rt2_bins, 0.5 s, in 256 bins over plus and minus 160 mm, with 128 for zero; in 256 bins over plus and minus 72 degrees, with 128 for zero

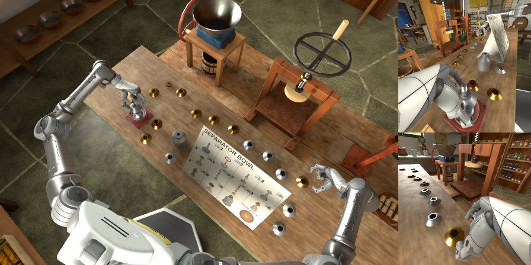R 635 -551 49, -19 46 -87, 93 36 -2, 38, tips 13 13 128, 16 88 128, 7 47 80, -11 44 71. L 590 362 102, -43 -26 -86, -55 83 2, 30, tips 14 -18 124, 19 -82 125, 7 -48 68, -12 -46 60. Base. Camera 173 -191 1155, 37 18 -91, 43 -90 0

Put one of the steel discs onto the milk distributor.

0 128 128 128 128 128 128 161 128 128 128 128 128 128 128 128 128 128 128 128 128 128 87 128 128 128 217 126 138 132 126 118 133 128 128 128 128 128 128 128 128 128
